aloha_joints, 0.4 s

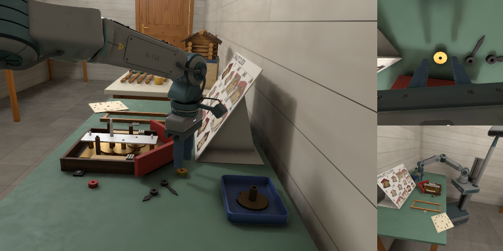R joints 41 69 65 73 -61 74 -107, 682 -111 866, 0 1 -100, -77 -64 -1, 39. Torso joints 497. Base. Camera 414 -680 1186, 41 84 -35, 91 -42 5
[0.724, 1.205, 1.129, 1.272, -1.066, 1.285, -1.869, 0.35, 0.497, 0.000, 0.000, 0.000]

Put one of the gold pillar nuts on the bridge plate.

[0.718, 1.235, 1.098, 1.285, -1.085, 1.239, -1.858, 0.35, 0.497, 0.000, 0.000, 0.000]
